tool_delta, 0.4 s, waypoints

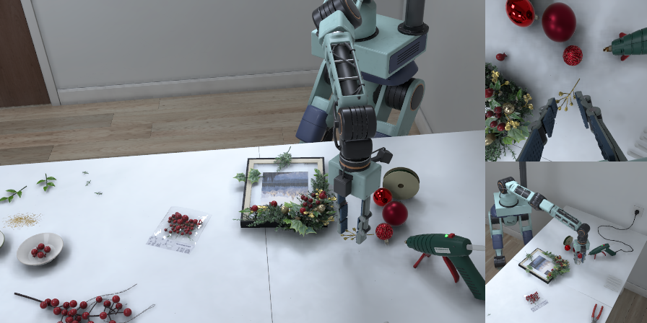R 174 944 1024, 0 100 -1, 71 0 -70, 38. Camera 1757, -4 59 81, 100 7 0

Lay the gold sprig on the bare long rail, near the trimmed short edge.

R500499460500500500498
